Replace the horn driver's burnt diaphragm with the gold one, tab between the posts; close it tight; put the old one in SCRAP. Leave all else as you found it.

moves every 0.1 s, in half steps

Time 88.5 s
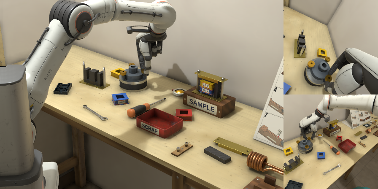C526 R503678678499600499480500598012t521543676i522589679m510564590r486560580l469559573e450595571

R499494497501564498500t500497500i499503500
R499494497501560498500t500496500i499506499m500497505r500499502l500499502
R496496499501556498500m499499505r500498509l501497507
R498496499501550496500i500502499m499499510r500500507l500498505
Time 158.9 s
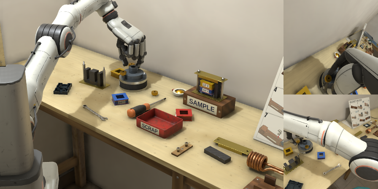C526 R490678694500600500592500461016t522540677i522592678m509562605r486557594l470555584e430621602

Rt500506500i501494500
R501498498500498500500t500506500i501494500
Rt500500499i501494500
R501498496500496500500t500504498i500495498r500500499
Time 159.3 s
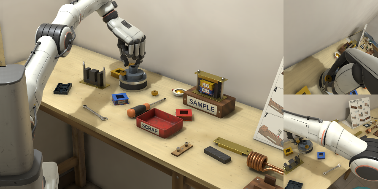C526 R490678694500600500592500461010t521543678i522587679m509562605r486557594l470555584e430621602

R501498498500484500500t501510497i501492497m500500496r500501496l500501497
R499496497500470500500t501516496i501489496r500500496l501501496
R499496497500456500500m500500495r500500496
R499496497503446499500m500500495r500500496l501501496
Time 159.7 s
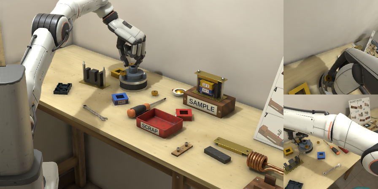C526 R491678694500600499598500482009t522544677i522586678m509562602r486557590l470556581e429609596

R499496497503440499500t500513497i502489497r500500496
R497494497503432499500m500500496r499500496l500501497
R499496497502424501500i502488496m500500496r499501496l500501497
R499496497504422501500
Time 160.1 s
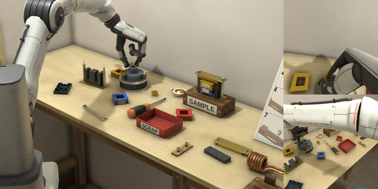C526 R490678694500600498595501533008t523546677i522587678m509563596r486557585l470558577e429594582

R499496497504426501500t499511497i502487496m500500496r500501496l500501497
R497494497504432499500m500500496l500501497
R497494497504442499500
R499494496504454501500m500501496r500502498
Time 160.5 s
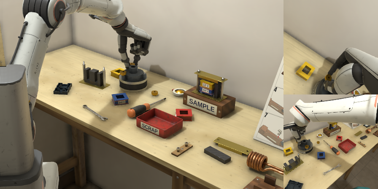C526 R490678694501600499566500575008t522546676i522588678m509563592r486558581l469559573e431588574

R499494497504466501500
R499494497502478501500
Ri502485496r499502499
hold
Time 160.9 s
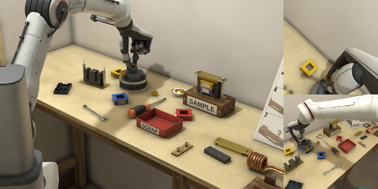C526 R490678694501600499552500585008t522546676i522588678m509564589r486560580l469559573e433588573

hold
R499496497501508503500t499509497i502487496
R499496497499518502500t500504499i501494498
R497494497500534500500t501500500i500501500
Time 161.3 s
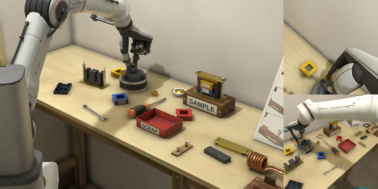C526 R490678694499600500558500582009t522546676i522588679m509564589r485561580l469559573e433588573

R497494497500548500500t501499500i500501500
R499494497500554500500t501498500i500501500
R500494500498560499500t500497500i500501500
R498496499498564499500t500496500i500503500
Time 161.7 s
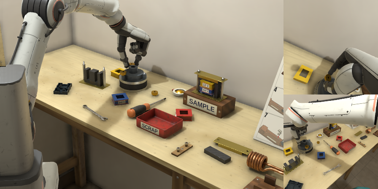C526 R490678694499600501585501553012t522544676i522591679m509564589r485561580l469559573e430590577

R498498499498564499500t499496500i499505499m500498507r501497504l501497504
R501498498496564499500t499497500i499503499m500499506r501496506l501496505
R501500498496564499500t499498500m499499511r500499507l500499506
R500500500498562499500m499500507r500499504l500499504
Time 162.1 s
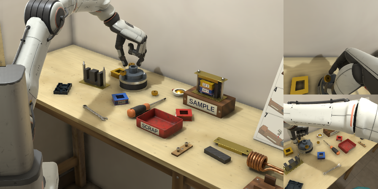C526 R491677694499600501600501507018t522540676i521595678m509562596r486558585l469556577e428599587

R500500500498558499500i500499500m500500504r500500503
R501498498496554499500m500500503r500500503l501500502
R499502497496544501500m500500503r500500503l501500502
R497504497497532501500r500500503l501500502
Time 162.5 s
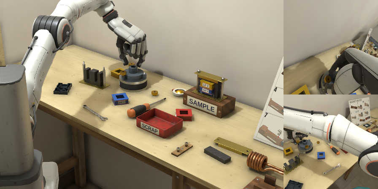C526 R491677694500600500595500468018t521539676i521595678m509561601r486558590l469556581e430616599

R497504497500518500500m500500503r500500503l500500502
Rm500500503r500500503l500500503
R499498496498502499500m500501503
Rl501500502
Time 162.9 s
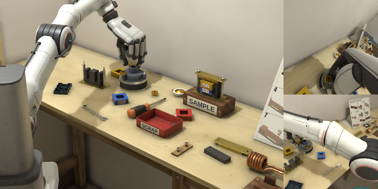C526 R491678694500600500592500460017t521539676i521595678m509561605r486558593l469556584e431622602

R499500497
hold
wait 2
R499496497
hold
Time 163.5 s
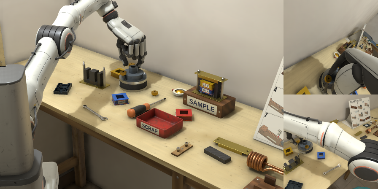C526 R491678694500600500592500460018t521539676i521595678m509562605r486558593l470556585e431623603

hold
hold
Rt500504500i500495500
R498498499
R498498499502498501500t500504500i500495500
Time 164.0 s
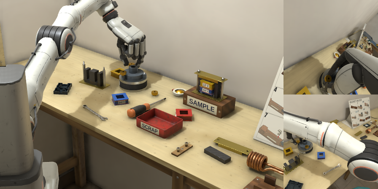C526 R490678694500600500592500460013t521542676i521591678m509562606r486558593l470556585e431623603

Rt500504500i501495500
R499496496500498500500i501495500
R499498496500496500500t500499500i501495500
R501498498500482500500t500503499i500497499
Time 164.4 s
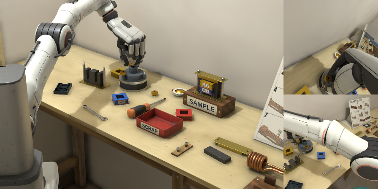C526 R490678694500600500593500464010t522543677i522587679m509562606r486558593l470556585e430620602

R501498498500468500500t500508498i501493498m500500497r500500497l500500497
R499496497500456500500t500514496i501490496m500499495r500500496l501500496
R497496497503446499500i501489496r500500496
R497496497503438499500t500513497m500500495r499500496l501501496
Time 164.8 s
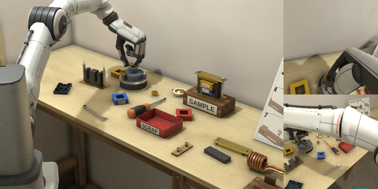C526 R490678694500600499600500499008t522545676i522587678m509561601r486557589l470556581e429605592

R499496497503428499500i502488497m500500495r499500496
R499496497502424501500r500501496l501501497
R499494497504424501500m500500496r500501496l500501497
R499496497504426501500m500500496r500501496l500501497
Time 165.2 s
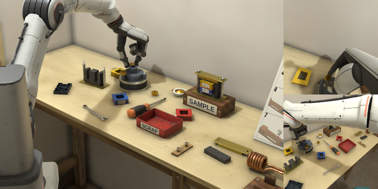C526 R490678694500600498585501553007t522546676i522587678m510562596r486558584l470557577e429592579

R499496497504434499500
R499496497504442499500m500500496r500501496l500501497
R499496497504452501500
R501496498504466501500t501510497m500501497r499502498l500501498
